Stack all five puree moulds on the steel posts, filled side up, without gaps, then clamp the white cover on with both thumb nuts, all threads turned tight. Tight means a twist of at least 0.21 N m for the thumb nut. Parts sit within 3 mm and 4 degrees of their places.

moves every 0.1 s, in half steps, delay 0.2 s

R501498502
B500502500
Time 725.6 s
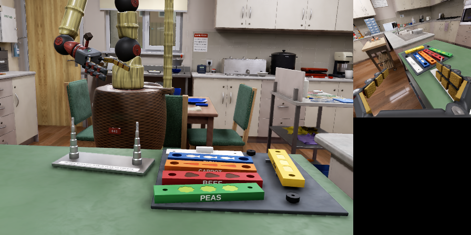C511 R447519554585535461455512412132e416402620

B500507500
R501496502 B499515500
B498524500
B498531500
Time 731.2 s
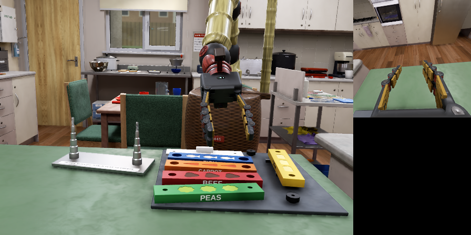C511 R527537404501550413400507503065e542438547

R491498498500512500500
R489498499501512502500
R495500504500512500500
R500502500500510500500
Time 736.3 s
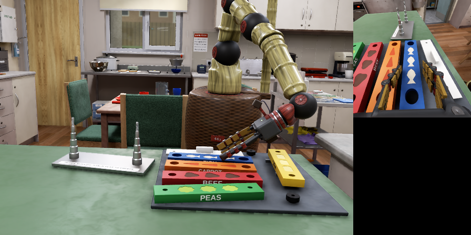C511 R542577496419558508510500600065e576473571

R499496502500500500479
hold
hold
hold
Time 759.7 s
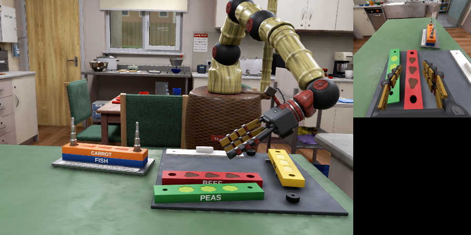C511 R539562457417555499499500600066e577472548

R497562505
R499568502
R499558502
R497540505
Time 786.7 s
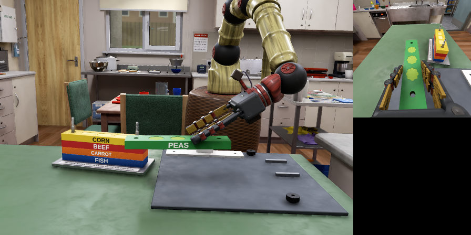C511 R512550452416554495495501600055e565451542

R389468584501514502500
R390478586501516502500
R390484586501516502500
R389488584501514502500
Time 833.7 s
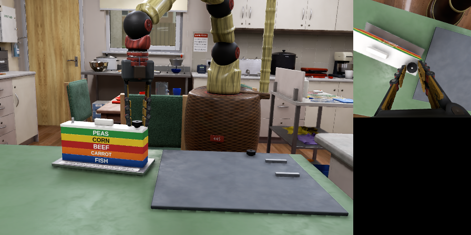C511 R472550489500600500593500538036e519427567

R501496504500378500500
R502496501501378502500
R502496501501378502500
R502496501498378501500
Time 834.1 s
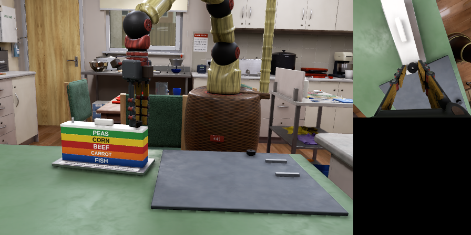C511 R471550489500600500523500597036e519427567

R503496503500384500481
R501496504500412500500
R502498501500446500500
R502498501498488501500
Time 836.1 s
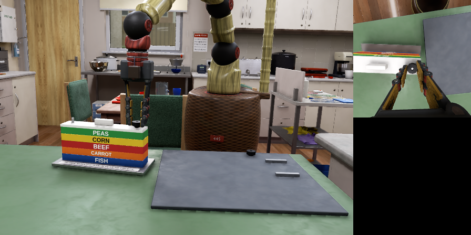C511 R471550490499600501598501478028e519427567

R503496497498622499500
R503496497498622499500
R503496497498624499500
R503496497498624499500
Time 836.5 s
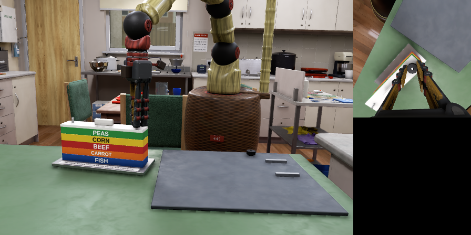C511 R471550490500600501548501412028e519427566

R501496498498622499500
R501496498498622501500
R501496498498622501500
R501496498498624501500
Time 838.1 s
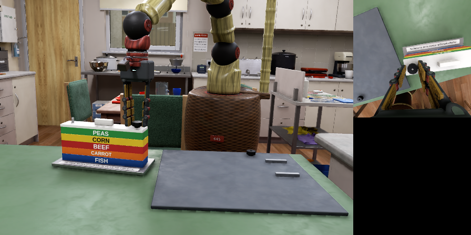C511 R471550489500600500405500530037e519427567

hold
hold
hold
R502496501500486500500
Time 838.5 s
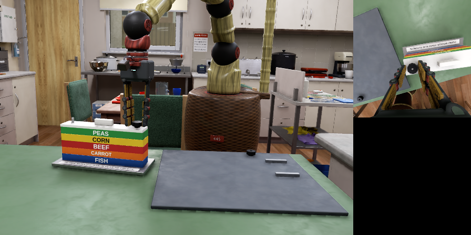C511 R472550489500600500405500530037e519427567

R502496501500468500500
R501498502500432500500
R501498502500400500500
R501496504500382500500
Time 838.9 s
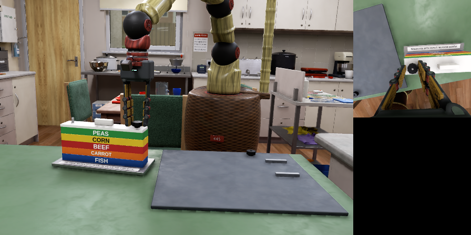C511 R472550489500600500401500516037e519427567

R502494501499378502500
R503496503499378502500
R503496503500378500500
R501496502500378500500
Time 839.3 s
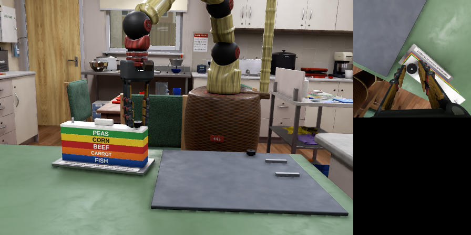C511 R471550489500600500420500439037e519427567

R500496500500376500500
R501496502501376502500
R503496503501378502500
R502496501498378501500
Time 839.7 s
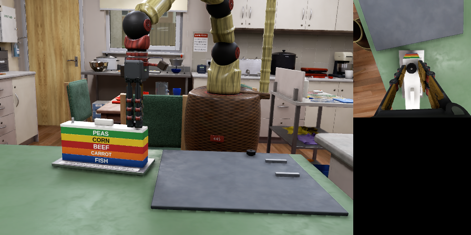C511 R471550489501600500494500400037e519427567

R502496501500378500500
R501496502501378502500
R501496502501378502500
R502496501498378501500
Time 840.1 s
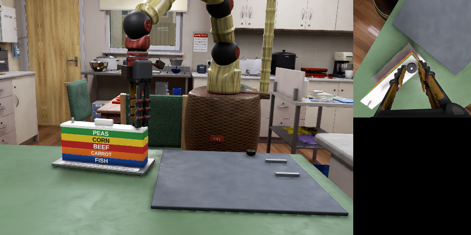C511 R472550489500600501571500429037e519427567

R502496501500378500500
R501496502500378500500
R501496502501376502500
R501496502498378501500
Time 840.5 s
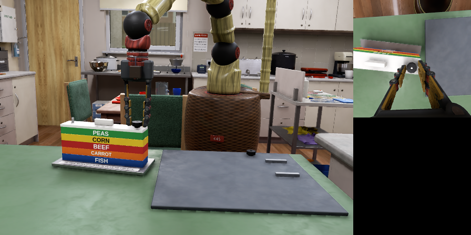C511 R472550489500600500600500507037e519426567

R502496501498378501500
R502496501498378501500
R502496501501376502500
R502496501501378502500
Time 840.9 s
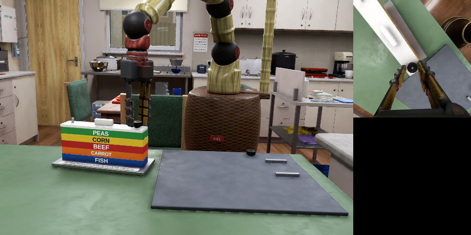C511 R471550489500600500561500580037e519426567

R501496502499378502500
R501496502498378501500
R501496504500382500481
R502496501500412500500
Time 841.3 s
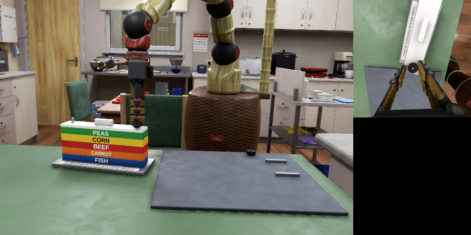C511 R471550489500600500480500598037e519426567

R502496501500448500500
R502496501500488500500
R503496503500522500500
R502498501500566500500
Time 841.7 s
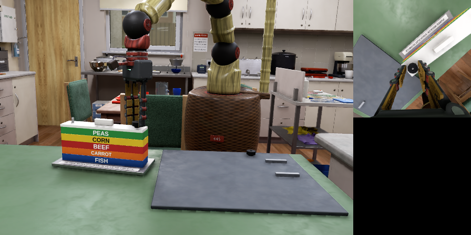C511 R471550489501600500433500574034e519426567

R504496501500602500500
R504496501500620500500
R504496501500624500500
R504496501500624500500
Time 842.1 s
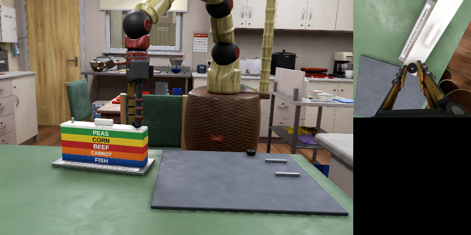C511 R471550490500600500476500597029e519426567

R504496499499624498500
R504496499499624498500
R504496499499624498500
R504496499499624498500
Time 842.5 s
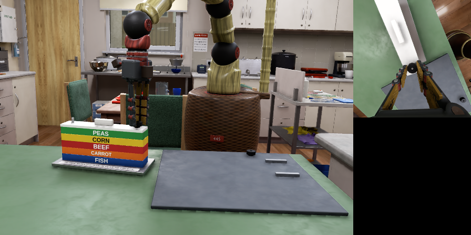C511 R471550490500600500566500575028e519426567

R504496499499624498500
R504496499499624498500
R504498499499624498500
R503498497498624499500
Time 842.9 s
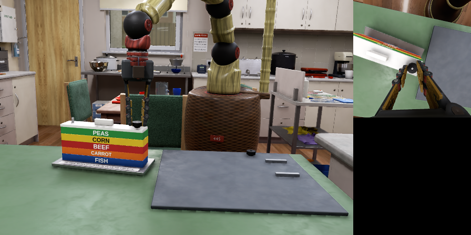C511 R471550490499600501599501511028e519426567

R503498497498624499500
R503498497498624499500
R503498497498624499500
R503498497498624499500
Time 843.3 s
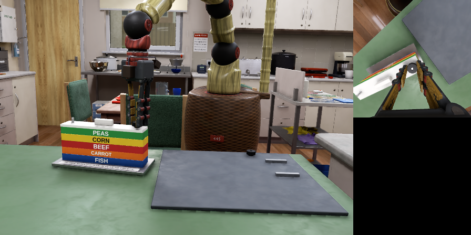C511 R471550490500600501573501432028e519426566

R501498498498624499500
R501498498498624499500
R501498498498624501500
R501498498498624501500
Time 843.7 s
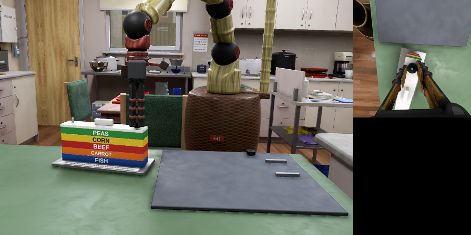C511 R472550490500600501497501400028e519426566

R501498498498624501500
R501498498498624501500
R502498499498624501500
R502498499498624501500
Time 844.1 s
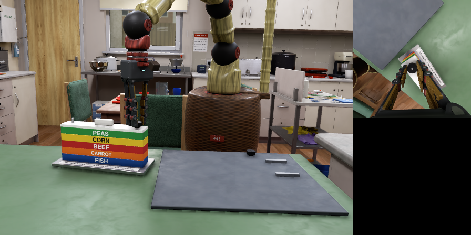C511 R472550490500600501423501436028e518426566

R502498499498618501510
R502498499498590501508
R502498499500556500500
R502498499500526500500
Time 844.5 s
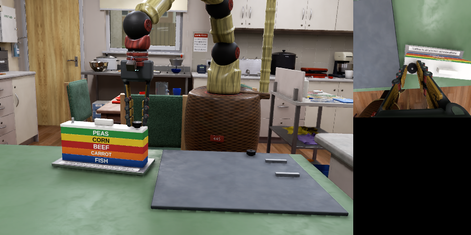C511 R471550490500600500401500513028e519426566

hold
R503496503
R501494504498500501500
hold
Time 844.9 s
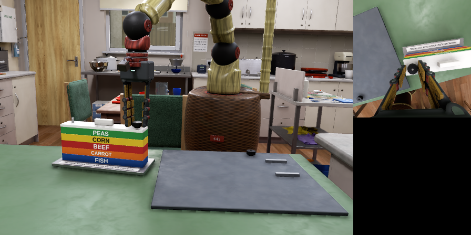C511 R472551489500600501404500530036e518426566

hold
R502498501
hold
hold
hold
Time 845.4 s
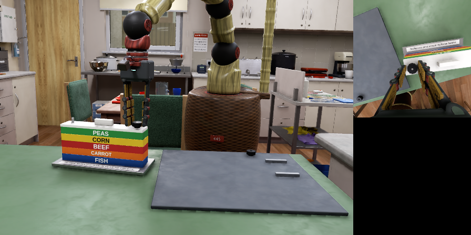C511 R471550489500600500405500530036e519426566

R501496504500486500500
R501496504500468500500
R502496501500434500500
R502496501500402500500
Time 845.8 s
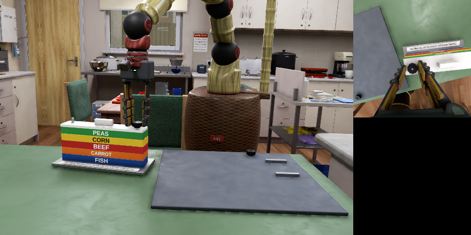C511 R471550489500600500403500524036e519426567

R502496501500384500500
R501496502500380500500
R501496502499380502500
R501496502499378502500
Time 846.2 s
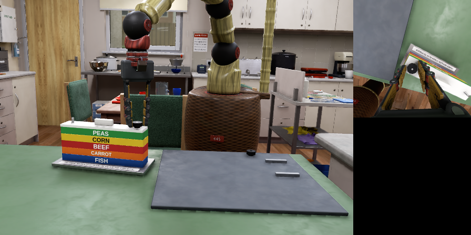C511 R472550489501600500414501449036e518426566

R503496503500378500500
R502496501500380500500
R502498501500380500500
R501496502501380502500
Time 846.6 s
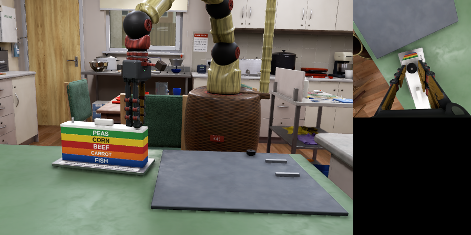C511 R472550489500600500471501404036e519426566

R501496502501380502500
R502496501498380501500
R502496501500380500500
R501496502500380500500
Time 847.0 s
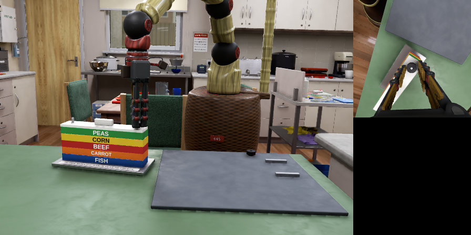C511 R472550489500600500560500420036e519426566

R501496502501378502500
R502496501499378502500
R502496501498380501500
R503496503500380500500
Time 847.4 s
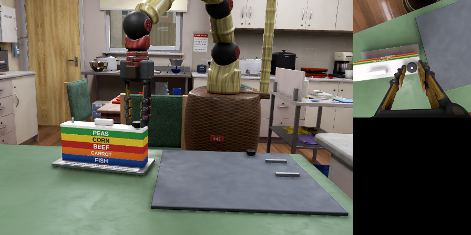C511 R471550489500600500598500482036e519426566

R501498504501380502500
R501496502501380502500
R502496501501380502500
R502496501500380500500
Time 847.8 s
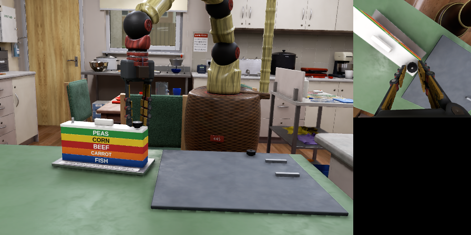C511 R471550489500600500573500568036e519425566

R502496501500380500500
R501496502498380501500
R501496502498378501500
R501496502499384502481
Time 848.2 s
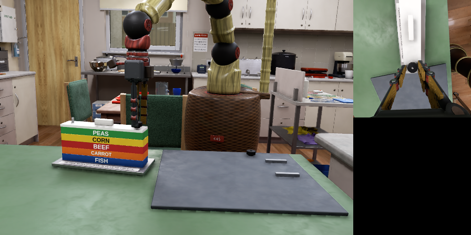C511 R472550489500600500508500600036e519425566

R502496501501412502500
R502496501500448500500
R503496503500486500500
R501496504500520500500
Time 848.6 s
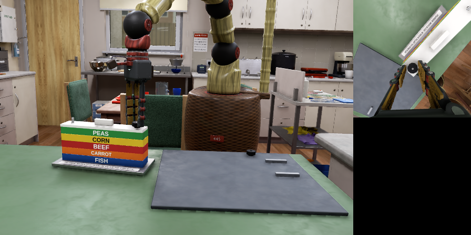C511 R471550489500600500442500581036e519425567

R502496501500564500500
R502496501500602500500
R502496499500622500500
R504496499499626498500
